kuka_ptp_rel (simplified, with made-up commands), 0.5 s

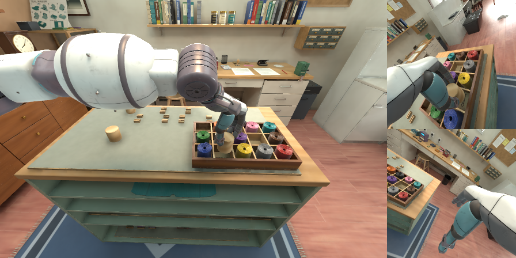R joints 36 81 48 116 88 -103 20, 511 -557 336, 0 0 -100, 100 0 0, 119, tips 21 -14 152, 30 130 154, 6 130 155. L joints 133 35 -89 123 70 -63 50, 628 -82 129, 2 -2 -100, -71 70 -3, 45, tips 22 -23 153, 30 -88 155, 6 -89 154. Torso joints 294. Base. Head 4 38. Camera 260 6 436, 79 6 -61, 7 -100 0

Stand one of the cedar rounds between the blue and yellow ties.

R: PTP_REL {A1 0.02, A2 -0.04, A3 0.05, A4 0.01, A5 0.00, A6 -0.05, A7 -0.01}
L: PTP_REL {A1 -3.77, A2 0.10, A3 -1.79, A4 0.38, A5 -4.73, A6 1.43, A7 1.01}
L: GRIP(30.5)
L: SET_thumb({thumb_x -0.7, thumb_y 3.7, thumb_z 0.2})
L: SET_index({index_x -0.8, index_y -1.1, index_z 0.1})
L: SET_middle({middle_x -0.1, middle_y -1.2, middle_z 1.0})
